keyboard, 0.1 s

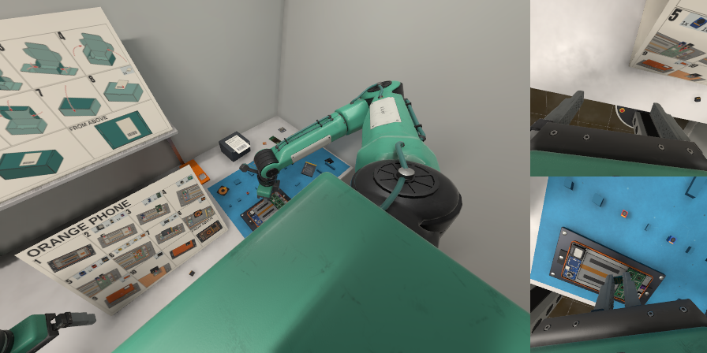R 8 627 363, 0 100 0, 24 0 97, 15. L -456 534 -63, 0 100 0, 73 0 68, 110. Base. Head -42 53. Camera 688, 0 80 60, 100 0 0

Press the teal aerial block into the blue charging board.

R> a11 f1 s15 e8 x15
